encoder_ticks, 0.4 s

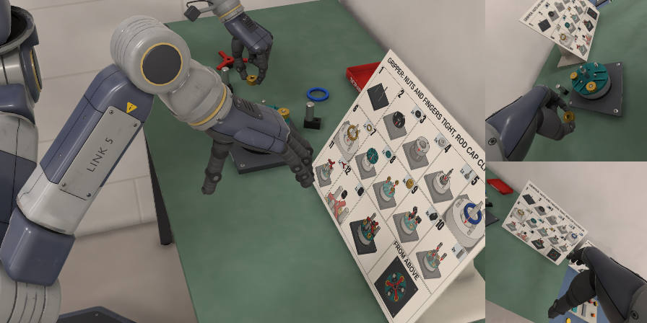R joints 90 71 -50 118 77 -99 15, 375 -380 327, 0 0 -100, 100 0 0, 96, tips 15 -12 123, 21 106 124, 4 106 125, -13 107 122, -28 104 102. L joints 56 61 -84 82 77 -57 -29, 544 203 96, 0 0 -100, -66 75 0, 10, tips 16 -30 125, 16 -66 125, 6 -45 63, -10 -43 56, -22 -42 50. Torso joints 657. Base. Camera 199 -973 865, 20 74 -64, 96 -28 -2
3073,2854,1483,3390,2928,927,2217,96,15,-12,123,21,106,124,4,106,125,-13,107,122,-28,104,102,2682,2739,1091,2976,2927,1394,1715,10,16,-30,125,16,-66,125,6,-45,63,-10,-43,56,-22,-42,50,657,0,0,2048

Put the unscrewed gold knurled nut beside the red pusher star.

3074,2854,1482,3390,2927,927,2217,96,15,-12,123,21,106,124,4,106,125,-13,107,122,-28,104,102,2676,2730,1149,2738,3081,1331,1347,0,16,-41,122,17,-55,122,6,-44,63,-10,-43,56,-22,-42,50,657,0,0,2048
